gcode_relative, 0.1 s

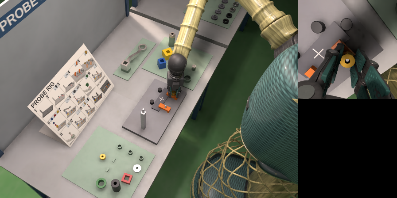R 531 -139 61, -1 0 -100, -95 -31 1, 24. Base. Camera 401 727 1281, 16 -53 -83, -95 -31 1

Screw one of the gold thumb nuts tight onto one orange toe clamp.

G91 G1 X-0.4 Y-0.1 Z0.0 A-0.1 B0.0 C-11.1 S12.6
